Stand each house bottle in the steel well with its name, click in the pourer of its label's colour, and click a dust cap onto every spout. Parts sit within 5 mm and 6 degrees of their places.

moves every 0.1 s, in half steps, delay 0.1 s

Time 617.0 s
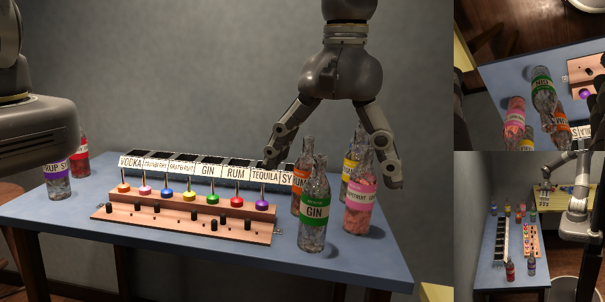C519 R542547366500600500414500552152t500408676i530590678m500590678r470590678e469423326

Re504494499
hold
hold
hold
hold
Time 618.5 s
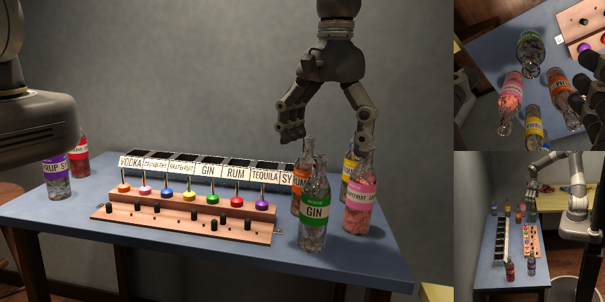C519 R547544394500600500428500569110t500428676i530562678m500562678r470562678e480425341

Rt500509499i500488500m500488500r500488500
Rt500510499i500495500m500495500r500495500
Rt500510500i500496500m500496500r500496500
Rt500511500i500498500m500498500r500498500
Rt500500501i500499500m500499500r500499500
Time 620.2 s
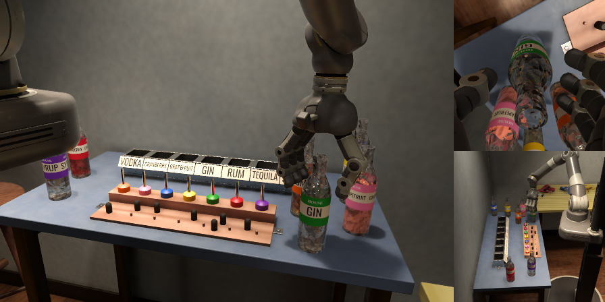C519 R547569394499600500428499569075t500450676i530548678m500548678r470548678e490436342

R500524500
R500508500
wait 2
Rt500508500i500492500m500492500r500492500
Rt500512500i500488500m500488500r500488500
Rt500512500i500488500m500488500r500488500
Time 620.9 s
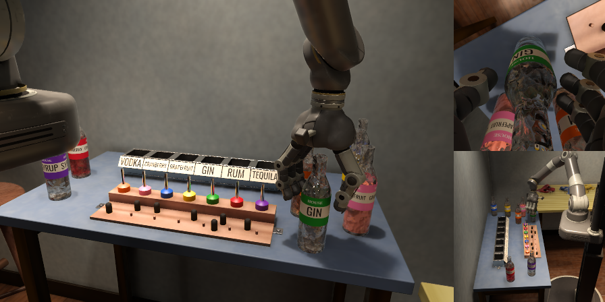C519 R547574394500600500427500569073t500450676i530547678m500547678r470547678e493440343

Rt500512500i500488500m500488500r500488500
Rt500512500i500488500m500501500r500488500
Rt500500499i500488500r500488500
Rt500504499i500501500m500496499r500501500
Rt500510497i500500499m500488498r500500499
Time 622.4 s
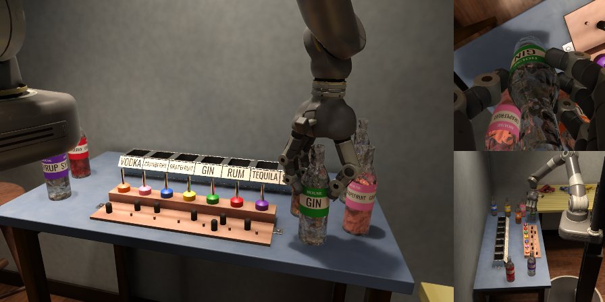C519 R547569394500600500428500569051t500466675i530526677m500540679r470526677e491436342

R495468512500504500500
R486448530500508500500
R475432548500514500500
R465426561500520500500e469460527
R460430572500524500500
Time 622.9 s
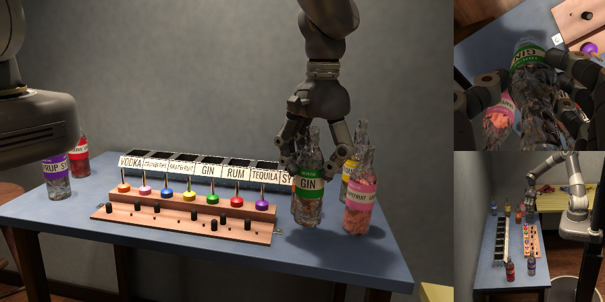C519 R544559400500600500433500574051t500466675i530526677m500540679r470526677e486430346

R455440577501526502500
R453450582501526502500
R449460585501528502500
R446470587503528501500
R444482587502528499500
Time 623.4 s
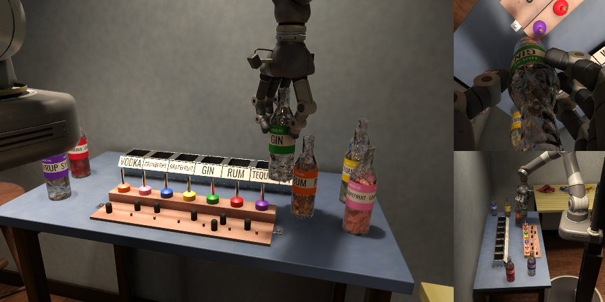C519 R532544422499600500453500588051t500466675i530526677m500540679r470526677e479422357

R442494588500530500500e494498548
R442504588503530501500
R443514585503530501500
R443520583502528499500
R441524586502528499500
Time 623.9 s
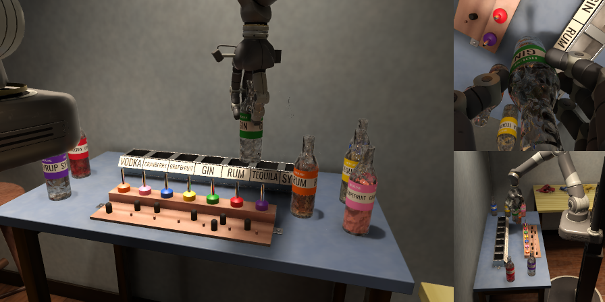C519 R516544446500600501481499598051t500466675i530526677m500540679r470526677e477421371

R443526585502530499500
R444524583502530499500
R443522583503528501500
R443516585502528499500e492524561
R450512575502524499500
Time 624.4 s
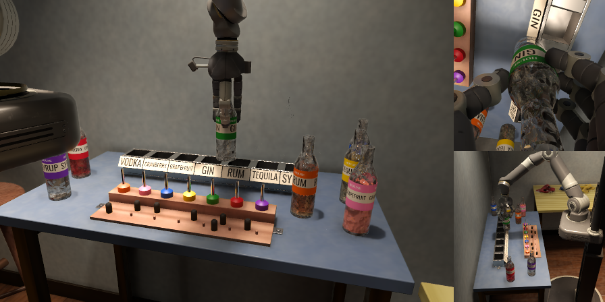C519 R500551470500600502509498600051t500466675i530526677m500540679r470526677e475426390

R461506556502518499500
R477502533502512499500
R492498513
hold
hold
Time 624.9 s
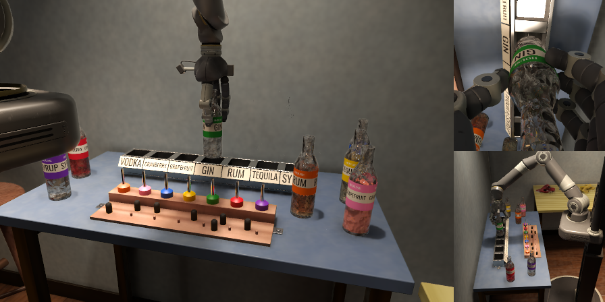C519 R491554483501600502524498597051t500466675i530526677m500540679r470526677e473430401

R499496498
hold
hold
hold
R499496498
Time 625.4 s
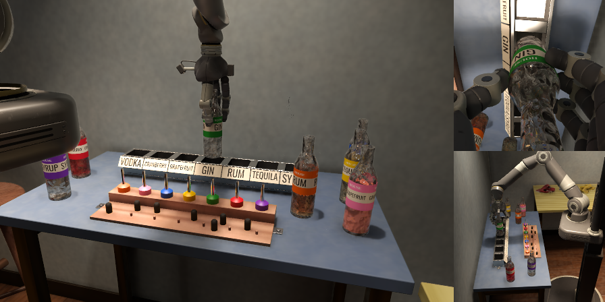C519 R491554483501600503523497597051t500466675i530526677m500540679r470526677e473430400

hold
hold
hold
R502512499502502499500
R502530499503502501500
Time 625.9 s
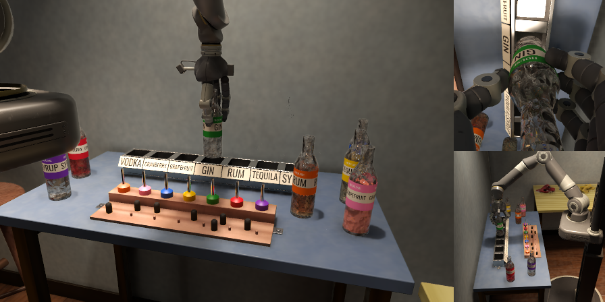C519 R491553483501600503523497597051t500466675i530526677m500540679r470526677e473430400

R500548500
R500558500
R500556500
R499546498
R499528498
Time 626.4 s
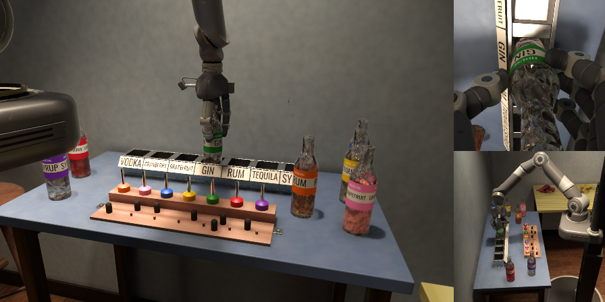C519 R491567483500600503524497597051t500466675i530526677m500540679r470526677e477437404

R499514498t500519494m500477494
hold
hold
R500496500
hold
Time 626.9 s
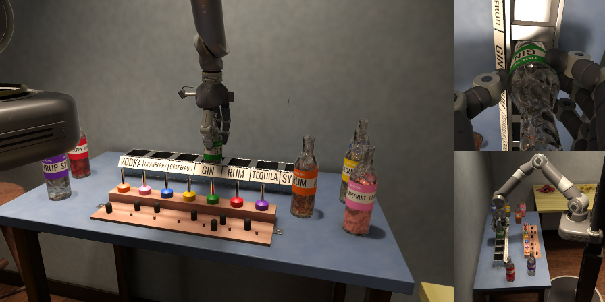C519 R491572483500600504524496597050t500466675i530525677m500540679r470526677e478439406

R500500500t500515496i500496499m500483496r500496499
Rt500505499i500499500m500494499r500498500
R500500500t500499500i500501500m500501500r500501500
Rt500498500i500502500m500502500r500502500
R499496498t500497500i500503500m500503500r500504500
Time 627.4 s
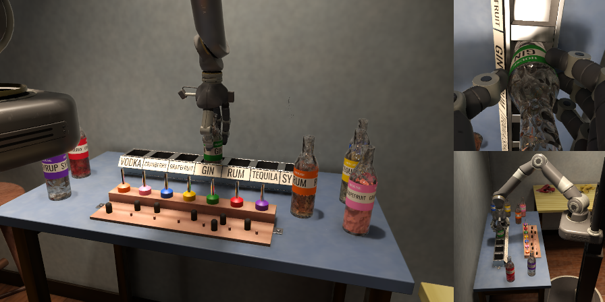C519 R491572483500600504524496597053t500465676i530526677m500541679r470526677e478439406

R501482497t500496500i500504500m500504500r500505500
R508466498t500488500i500519500m500512499r500518500
R528450489t500486500i500522500r500519500e504480472
R552440477t500489500i500516501m500506500r500515501e510478459
R568442462498500501500m500499500e510478453
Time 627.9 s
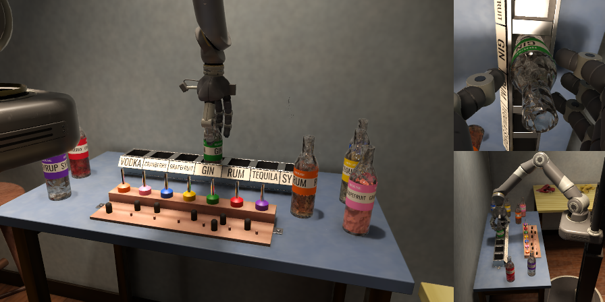C519 R494565482501600504524496597072t500456676i530542677m500551678r470541677e477436403

R572452448m500495500
R571464440r500501500
R572472431498500501500
R575480426m500499500
R573484425498500501500
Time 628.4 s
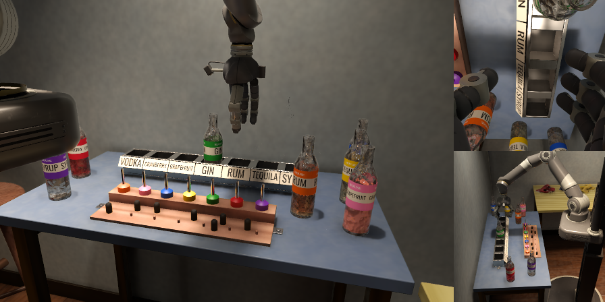C519 R513553467500600503524497597075t500450676i530549678m500549678r470548678e480430389

R570486423e514496451
R568486424497500499500e515500453
R570486423
R571484425498500501500
R569482428
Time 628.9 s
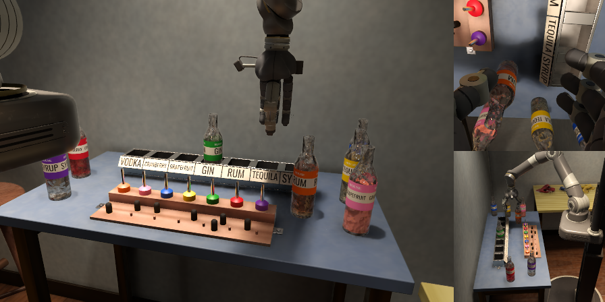C519 R533549446501600502524498597075t500450676i530549678m500549678r470548678e484429375

R569482432498500501500
R554486445
R538490463497500499500
R519494481
R505498496
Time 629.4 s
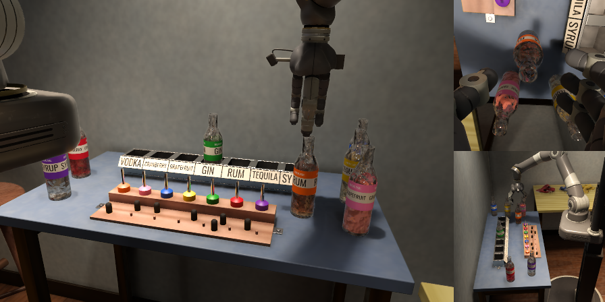C519 R549544429500600501524499597075t500450676i530549678m500549678r470548678e486430368

hold
hold
R500500500
hold
R500510500
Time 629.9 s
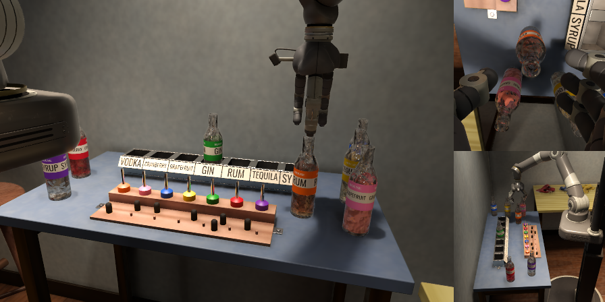C519 R550544429500600500524500597075t500450676i530549678m500549678r470548678e486430368

R500532500
R500560500e524528503
R501586502e533540504
R500594500e534544508
R498588501
